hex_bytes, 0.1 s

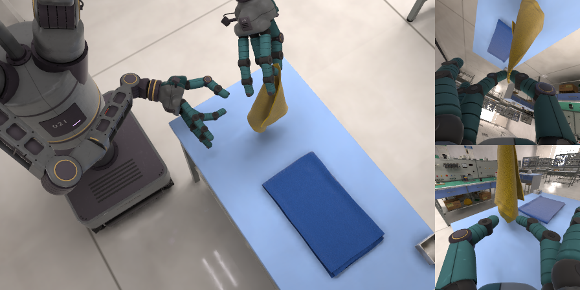R -54 1431 753, 98 13 -16, -16 0 -99, 45, tips 0 -38 232, 37 164 207, 0 35 235, -37 164 206. L 128 1146 729, 34 79 -51, 44 34 83, 0, tips 0 17 232, 37 -124 232, 0 -11 235, -37 -124 232. Camera 2396, -4 93 37, 100 5 0

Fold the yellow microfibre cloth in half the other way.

800800800800800800C6A800800800800800800800800800800800800800800800800800800FFF800800800800800800800800800800800800
